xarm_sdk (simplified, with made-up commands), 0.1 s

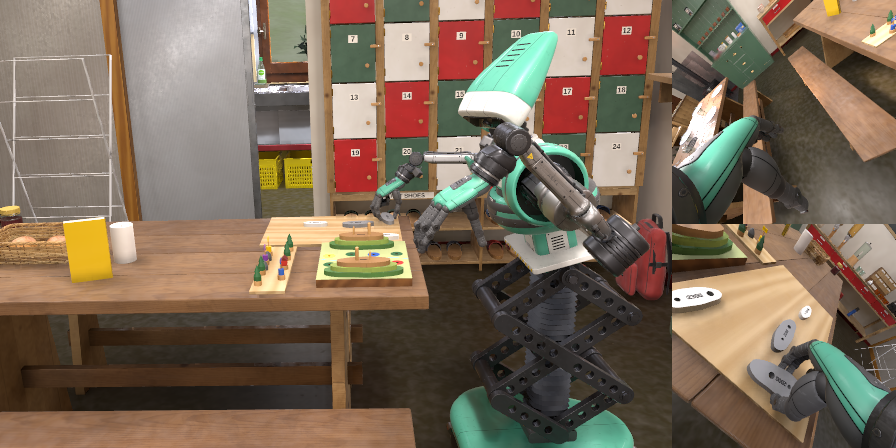R 376 -529 31, 0 -1 -100, 100 9 0, 36, tips 15 23 124, 23 74 125, 6 75 125, -10 40 62, -21 40 56. L 374 544 285, -1 0 -100, -100 0 1, 96, tips 15 12 123, 21 -106 124, 4 -106 125, -13 -107 122, -28 -104 102. Base. Camera 626 1753 693, -3 -96 -29, -100 4 -3
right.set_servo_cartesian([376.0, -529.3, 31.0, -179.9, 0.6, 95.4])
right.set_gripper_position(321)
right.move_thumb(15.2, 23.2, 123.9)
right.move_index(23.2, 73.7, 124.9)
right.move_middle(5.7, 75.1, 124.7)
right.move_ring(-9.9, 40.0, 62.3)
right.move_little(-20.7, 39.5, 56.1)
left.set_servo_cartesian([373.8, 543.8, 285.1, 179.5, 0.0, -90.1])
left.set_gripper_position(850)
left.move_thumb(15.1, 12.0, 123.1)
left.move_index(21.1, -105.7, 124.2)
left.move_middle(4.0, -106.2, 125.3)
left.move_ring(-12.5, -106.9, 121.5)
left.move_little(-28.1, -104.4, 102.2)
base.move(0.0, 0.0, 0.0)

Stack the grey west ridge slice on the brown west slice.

right.set_servo_cartesian([384.5, -513.3, 57.6, -179.8, 0.4, 90.3])
right.set_gripper_position(188)
right.move_thumb(19.1, 61.0, 108.8)
right.move_index(21.7, 51.7, 119.7)
right.move_middle(5.4, 53.3, 117.7)
right.move_ring(-9.9, 40.0, 59.3)
right.move_little(-20.4, 39.5, 54.9)
left.set_servo_cartesian([373.8, 544.0, 285.0, 179.5, 0.0, -90.1])
